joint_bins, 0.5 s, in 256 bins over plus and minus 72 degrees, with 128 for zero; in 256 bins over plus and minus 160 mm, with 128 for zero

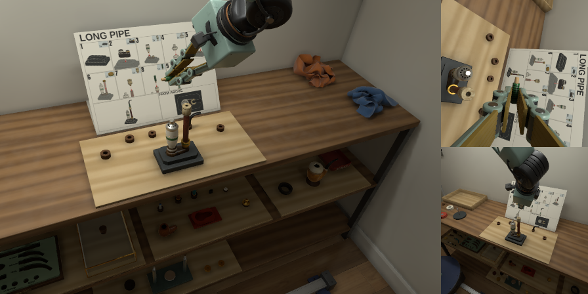R joints -16 45 94 45 62 -24, 729 417 253, -31 56 -76, -6 79 61, 12. Torso joints 158. Camera 453 -324 732, 37 64 -67, 90 -43 9

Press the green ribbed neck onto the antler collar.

137 137 125 143 149 53 0 128
